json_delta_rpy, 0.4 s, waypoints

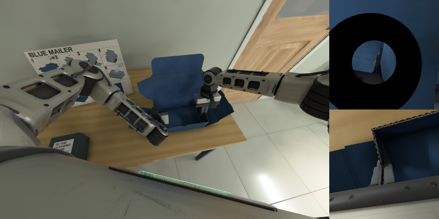R 443 -117 48, -23 -9 -97, -36 93 0, 2. L 412 134 62, 81 31 -49, -36 93 -1, 2. Base. Head 12 56. Camera 107 15 537, 55 12 -83, 21 -98 0

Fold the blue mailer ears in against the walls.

{"right": {"position": {"x": -2.3, "y": 0.3, "z": -10.9}, "rotation": {"roll": 0.3, "pitch": -0.4, "yaw": -0.5}, "grip": 0.38}, "left": {"position": {"x": -3.3, "y": -2.1, "z": -10.8}, "rotation": {"roll": 0.2, "pitch": 1.0, "yaw": -0.9}, "grip": 0.00}}
